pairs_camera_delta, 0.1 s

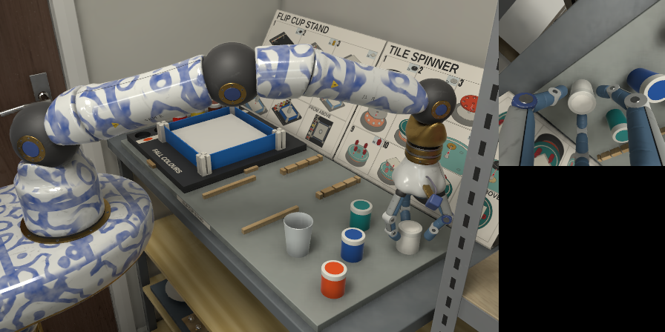R 298 114 958, 2 87 49, -85 -24 46, 51, tips 0 -33 147, 29 17 147, -29 17 146. Base. Camera 644, -3 -87 -49

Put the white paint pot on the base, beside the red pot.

position x=+0 y=+0 z=+0 grip=-10 thumb thumb_x=+0 thumb_y=+5 thumb_z=+0 index index_x=-4 index_y=-3 index_z=+0 middle middle_x=+4 middle_y=-3 middle_z=+0 | base forward=+0 left=+0 turn_left=+0.0
